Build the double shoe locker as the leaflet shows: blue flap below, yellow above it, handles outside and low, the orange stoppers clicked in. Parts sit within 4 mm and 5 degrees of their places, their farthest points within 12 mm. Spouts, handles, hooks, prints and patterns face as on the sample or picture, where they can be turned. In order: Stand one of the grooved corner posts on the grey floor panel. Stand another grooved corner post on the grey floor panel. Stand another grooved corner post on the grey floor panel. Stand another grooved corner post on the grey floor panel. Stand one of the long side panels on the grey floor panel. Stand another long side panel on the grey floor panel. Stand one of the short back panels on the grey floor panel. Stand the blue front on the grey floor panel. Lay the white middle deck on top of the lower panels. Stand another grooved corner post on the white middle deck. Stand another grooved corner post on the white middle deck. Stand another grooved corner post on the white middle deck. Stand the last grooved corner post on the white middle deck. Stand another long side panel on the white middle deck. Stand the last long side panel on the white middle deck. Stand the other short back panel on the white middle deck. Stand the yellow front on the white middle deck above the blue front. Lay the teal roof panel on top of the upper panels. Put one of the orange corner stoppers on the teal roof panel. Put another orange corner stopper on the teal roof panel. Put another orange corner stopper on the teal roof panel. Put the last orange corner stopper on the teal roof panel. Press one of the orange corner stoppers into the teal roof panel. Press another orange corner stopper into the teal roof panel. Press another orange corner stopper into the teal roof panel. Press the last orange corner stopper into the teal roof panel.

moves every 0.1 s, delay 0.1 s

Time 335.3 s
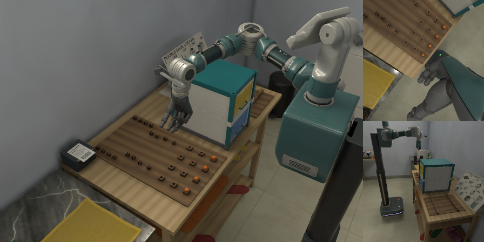C540 R490703483461570440538572558060t515488623i522562626m504565626r490537559l479537554e566645544

hold
R502506498503498499500t500506502i502507500m502505500r500502505l500502505
R504514500506495499500t500511502r500503507
R506524501509491498500t500515501m502504500
R507530501512489498500
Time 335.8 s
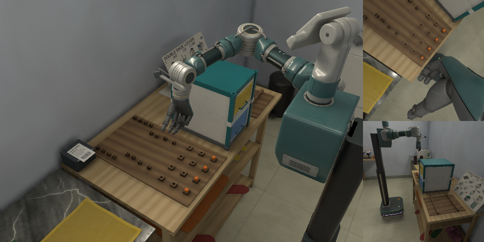C540 R491707483464573442536568564058t515496625i524568626m506569626r490540564l479539559e566646544

R508535501514488497500t500508499i500501500
R509536502515488497500t500510500
R510537501515487497500t499512500e487504488
R510536502515487497500t499513500
R509536502515487497500t500513500
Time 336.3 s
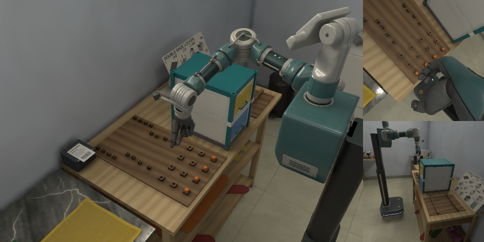C540 R496726485480587455522549585042t515513625i524569626m506570626r490540566l479539559e560649539

R509537501515487497500t500505499i499497499m500497499
R509537501514487497500t501516497i499491498m500491497r500500498l500500498
R509537501514487497500t500503500i500501500m500501500r500500501l500499500e488526488
R510540502515488498500t501510498i500498499m500498499r500500499l500500499
R510545501515488498500t500496501i500506501m500505501r500500501l500500501e498553493
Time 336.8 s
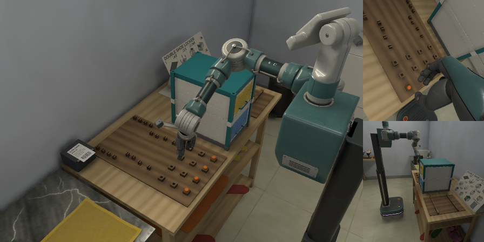C540 R501745487493597475502525597023t515527623i523565625m506566624r490540565l479539559e553656532

R509549501514488498500e503565492
R510554501513489497500m500503501r500500501e506567488
R507555500511491498500e507555485
R506555499508493499500e507548483
R504548499505496500500e508539485
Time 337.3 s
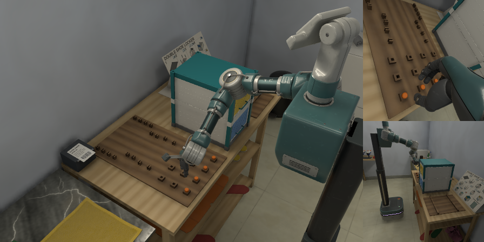C540 R505772489499600496484503599030t515525624i523569625m506569625r490540566l478539559e554684527

R503540500503498500500e510534487
R501529500e509525491
R501519499
R500509499
hold
